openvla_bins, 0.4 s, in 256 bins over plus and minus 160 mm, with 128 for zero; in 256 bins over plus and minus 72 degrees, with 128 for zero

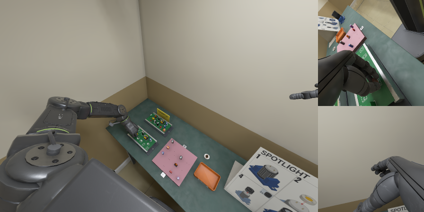R 351 -34 272, -27 -3 96, 93 -25 26, 81, tips 13 -10 103, 18 89 104, 3 90 105, -11 90 102, -24 88 86. L -174 195 788, 2 60 80, -75 -53 41, 6, tips 13 -28 105, 20 -45 106, 5 -47 106, -8 -35 50, -18 -34 45. Base. Camera 757, 0 -69 -73

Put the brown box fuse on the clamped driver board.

128 128 128 128 128 128 255 128 128 128 128 128 128 128 128 128 128 128 128 128 128 128 128 131 131 129 126 130 0 128 128 128 128 128 128 128 128 128 128 128 128 128 128 128 128 128 128
